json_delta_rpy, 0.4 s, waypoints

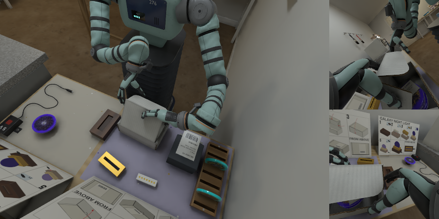R 431 97 134, 21 47 -85, 75 -64 -17, 75, tips 13 -5 105, 18 83 106, 3 83 105. L 493 221 145, -5 -45 -89, -21 88 -43, 81, tips 13 9 103, 18 -92 103, 4 -90 105. Base. Camera 792 312 704, -54 -11 -84, -36 93 10

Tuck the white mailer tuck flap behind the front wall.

{"right": {"position": {"x": 14.3, "y": 0.9, "z": -7.5}, "grip": 0.94, "thumb": {"thumb_x": -0.2, "thumb_y": -0.3, "thumb_z": -0.1}, "index": {"index_x": -0.1, "index_y": 1.1, "index_z": 0.0}, "middle": {"middle_x": 0.0, "middle_y": 0.2, "middle_z": 0.5}}, "left": {"position": {"x": -18.3, "y": 0.5, "z": -8.0}, "rotation": {"roll": 7.8, "pitch": 0.8, "yaw": 0.1}, "thumb": {"thumb_x": 0.0, "thumb_y": 1.0, "thumb_z": 0.0}, "index": {"index_x": 1.0, "index_y": 7.0, "index_z": 3.0}, "middle": {"middle_x": 0.0, "middle_y": -0.4, "middle_z": 0.2}}, "base": {"forward": 0.0, "left": 0.1, "turn_left": 0.0}}
